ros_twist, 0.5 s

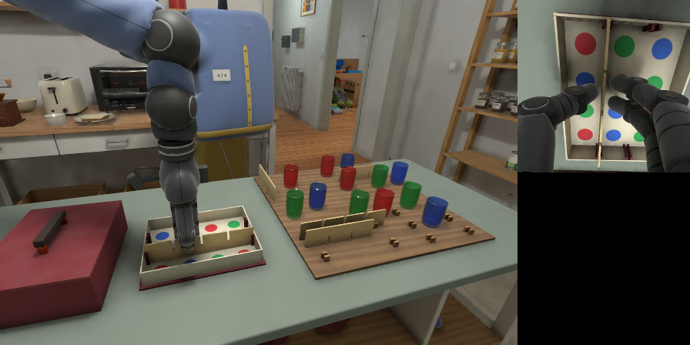R 734 -328 53, -3 0 -100, -99 15 2, 13, tips 0 -19 176, 15 16 178, -15 17 178. Base. Camera 1199 -388 404, -82 39 -42, 42 91 1

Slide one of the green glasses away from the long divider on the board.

twist: {linear: {x: 0.007, y: 0.102, z: 0.118}, angular: {x: 0.00, y: 0.00, z: 0.00}}
gripper: {position: 0.067}
thumb: {thumb_x: 0.000, thumb_y: -0.052, thumb_z: 0.000}
index: {index_x: 0.000, index_y: 0.055, index_z: 0.000}
middle: {middle_x: 0.000, middle_y: 0.053, middle_z: 0.000}
cmd_vel: {linear: {x: 0.000, y: 0.000}, angular: {z: 0.000}}
